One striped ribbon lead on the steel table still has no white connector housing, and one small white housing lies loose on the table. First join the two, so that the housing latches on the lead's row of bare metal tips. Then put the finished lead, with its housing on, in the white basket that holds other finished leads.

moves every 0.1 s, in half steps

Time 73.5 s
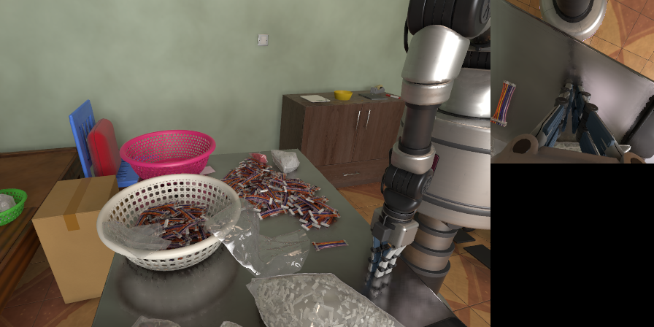C526 R589636381500600500541500409007e581491375

hold
hold
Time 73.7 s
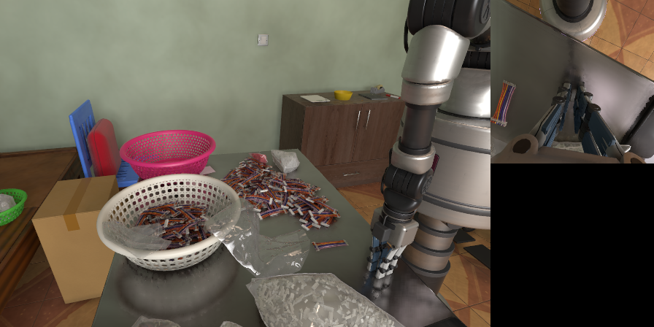C526 R589636381500600500541500409018e581491375

hold
hold
hold
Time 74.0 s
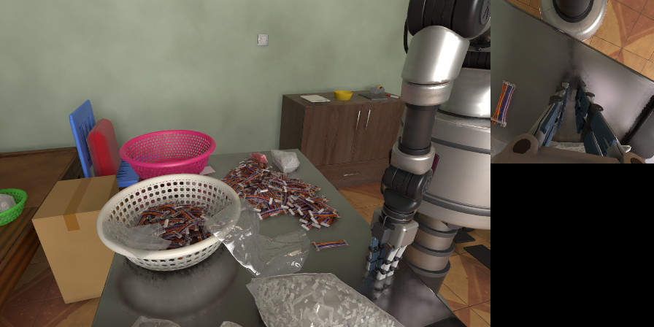C526 R589637381500600500541500409020e581491375

hold
R496480505500504500507
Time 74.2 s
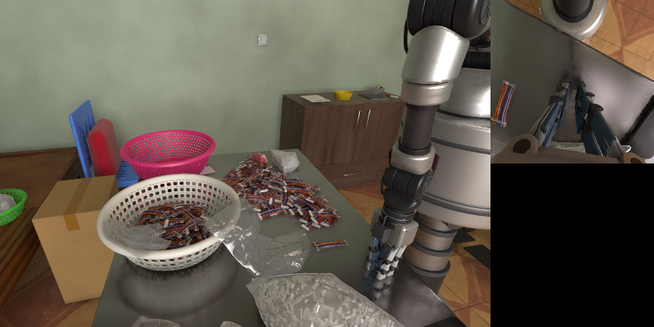C526 R589636381500600500540500409020e581491375

R492460509500510500510
R487456512500530500500
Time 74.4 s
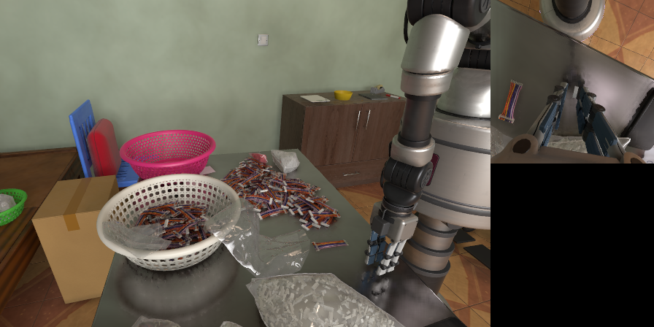C526 R588632382500600500536500407029e581487376

R484468515500548500509
R483478518500564500500
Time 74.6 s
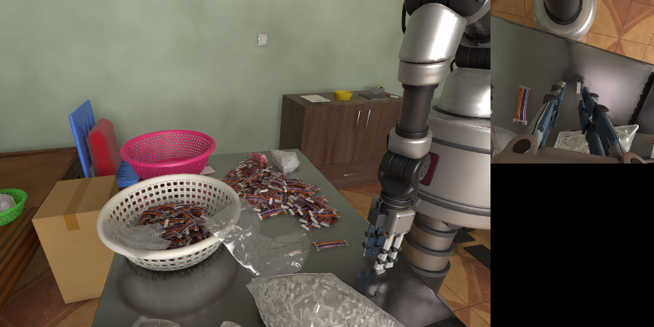C526 R586629384500600500518500402034e580483379

R482480519500570500503
R483482518500572500500
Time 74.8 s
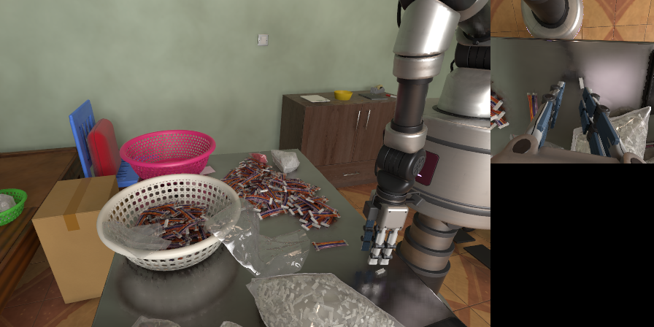C526 R585627386500600500493500400036e579481381

R483486518500574500503
R483488518500574500500
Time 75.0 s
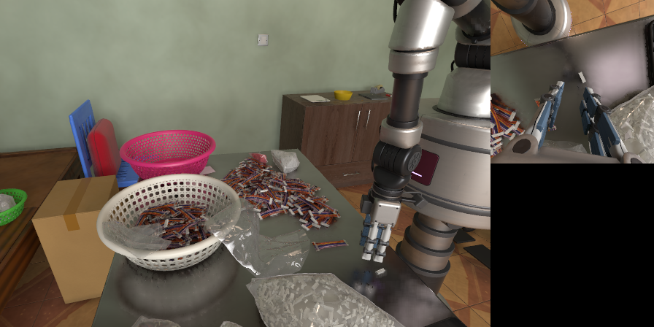C526 R583625388500600500468500405040e578479384

R482490519500572500500
R480490517500574500500
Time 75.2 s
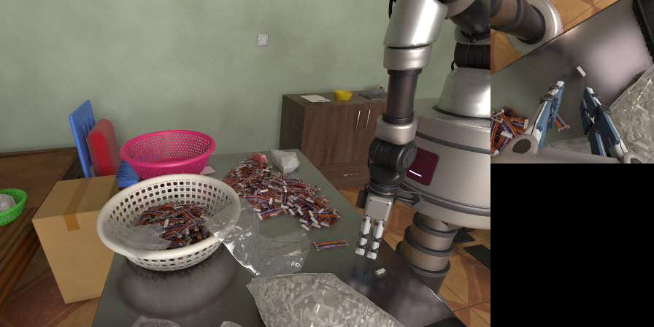C526 R581624389500600500445500416040e577478386

R480492517500574500505
R480492517500572500500
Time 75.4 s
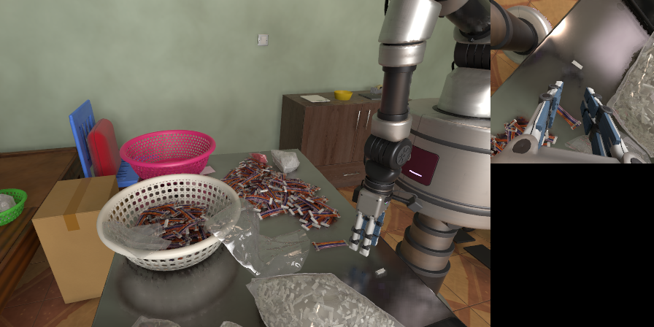C526 R579624391500600500426500433045e576477389

R482494519500572500504
R483494518500574500500
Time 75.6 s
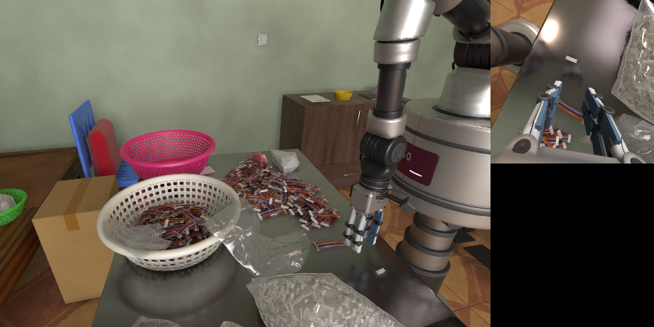C526 R577623393500600500411500454047e575477391

R483496518500574500500
R483496518500572500500
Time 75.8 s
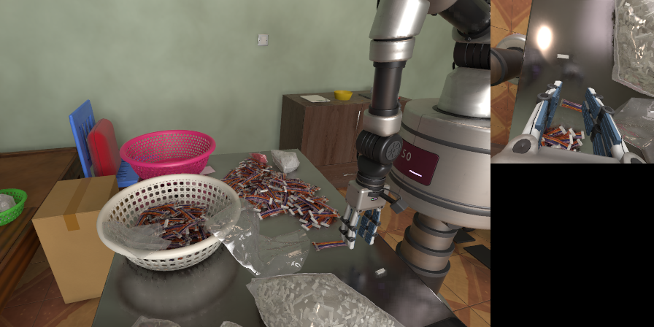C526 R576622395500600500403500478047e574476393

R482496519500572500505
R482496519500572500500
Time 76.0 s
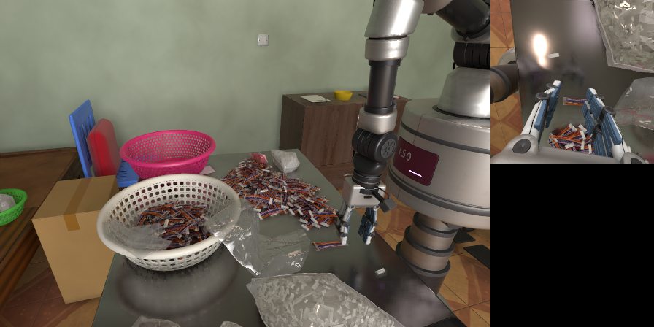C526 R574622397500600500400500502052e573476396

R482496519500574500504
R483498518500574500500
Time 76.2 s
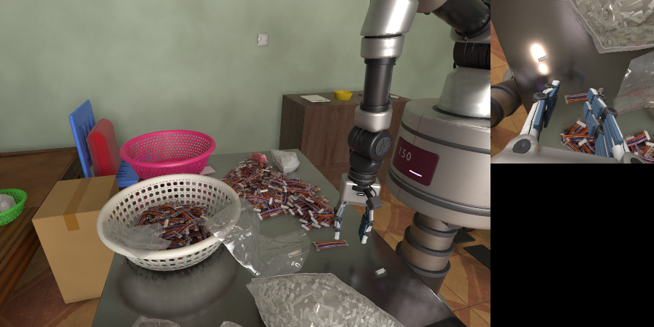C526 R572622399500600500404500528054e572475398

R482498516500572500500
R482500516500572500500
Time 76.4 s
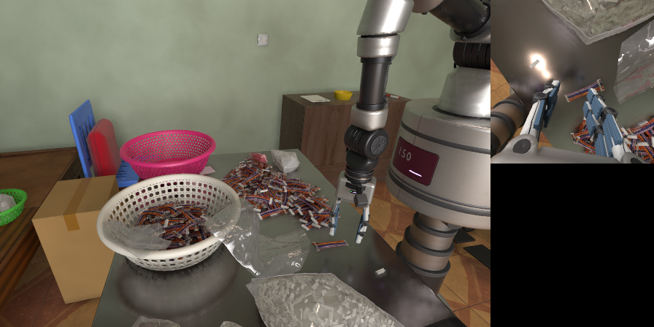C526 R570622400500600500414500551054e571475400

R480500517500574500500
R482500519502572499500
